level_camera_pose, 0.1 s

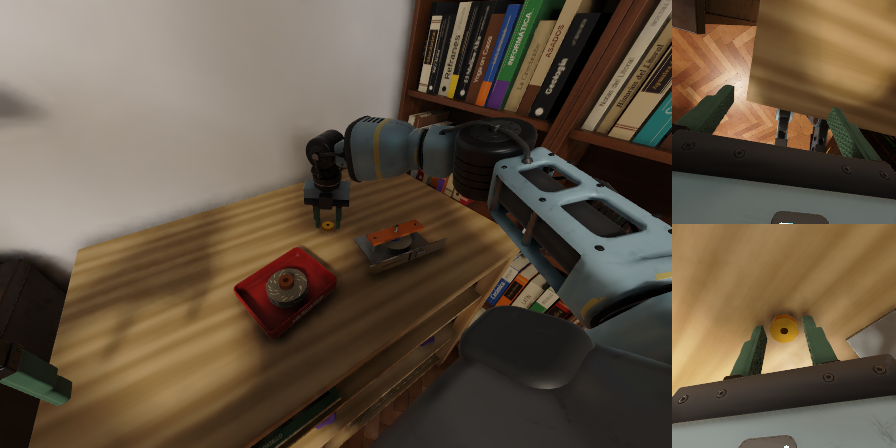R -22 421 515, -1 100 0, 100 1 -8, 44. L -329 284 48, 0 100 0, 82 0 57, 110. Base. Head -35 40. Camera 443, 0 64 77, 100 0 0
R494605379499600500600501492044 L418571262500600500582500557110 B500500500 E500500

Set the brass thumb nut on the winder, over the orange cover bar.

R494607379499600500600501492044
